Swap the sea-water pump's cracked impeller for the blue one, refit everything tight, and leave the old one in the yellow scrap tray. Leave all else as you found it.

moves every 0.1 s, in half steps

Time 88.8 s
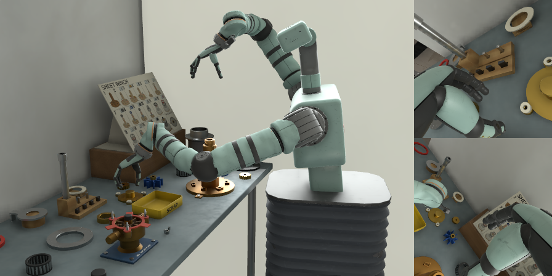C515 R497556675500600500402500520081t513490603i518589604m503590605e552520739 L429644644499600500597500523043t513489605i518433606m503433605e497612591

L517462407
L515462407
L515462409
L517466413
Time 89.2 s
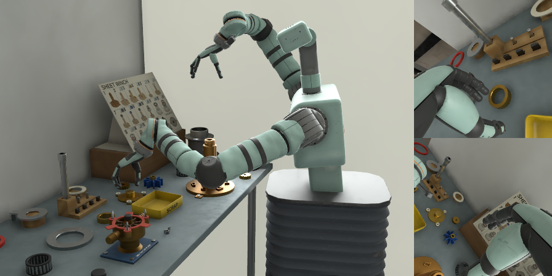C515 R497556675500600500402500520081t513490603i518589604m503590605e552520739 L432636624499600500597501523043t513489605i518433606m503433606e501609573

L516470423
L511476447
L506486478
L502494498
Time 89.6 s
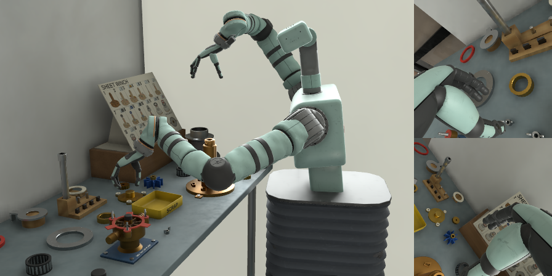C515 R497556675500600500402500520081t513490603i518589604m503590605e552520739 L434632612500600500597500523043t513489605i518433606m503433606e505607564

hold
hold
hold
L504496500
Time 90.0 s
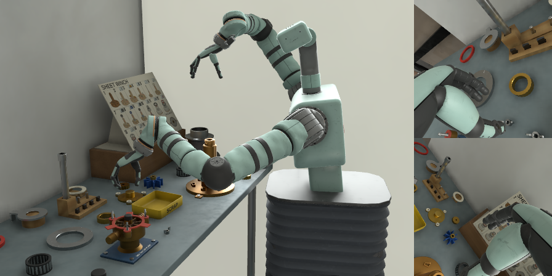C515 R497556675500600500402500520081t513490603i518589604m503590605e552520738 L434632612500600500597500523043t513489605i518433606m503433606e505607564

hold
L504498500
hold
hold
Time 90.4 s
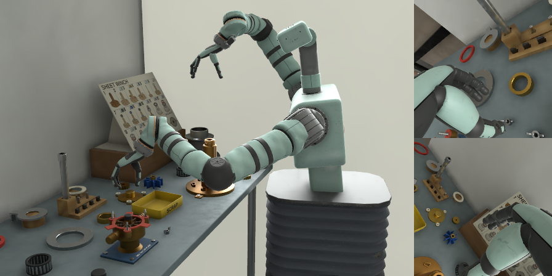C515 R497556675500600500402500520081t513490603i518589604m503590605e552520738 L434632612500600500597500523043t513489605i518433606m503433606e505607564

hold
Li499499500m500501500
Lt500505501i499494501m500509496
Lt500513500i497486500m501522483
Lt500518499i496482498m502527468
